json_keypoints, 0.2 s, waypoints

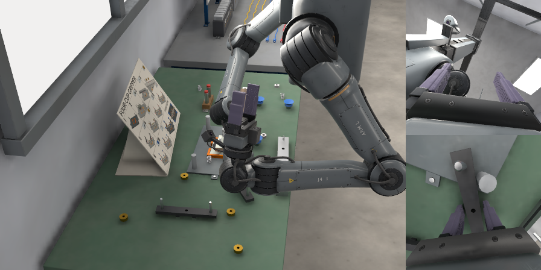R 246 -54 20, 0 0 -100, -85 -53 0, 42. L 175 293 574, -10 -30 95, 20 93 32, 94. Base. Camera 36 1362 1191, 19 -81 -56, -98 -20 -4
{"right": {"points": [245.9, -54.5, 140.1, 271.8, -37.7, 20.1, 219.4, -70.4, 20.1]}, "left": {"points": [187.3, 329.8, 459.8, 186.6, 346.1, 591.7, 164.4, 240.4, 555.4]}, "base": [0.0, 0.0, 0.000]}

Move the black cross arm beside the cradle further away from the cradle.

{"right": {"points": [246.0, -54.6, 140.1, 255.1, -48.4, 20.1, 236.6, -59.9, 20.1]}}
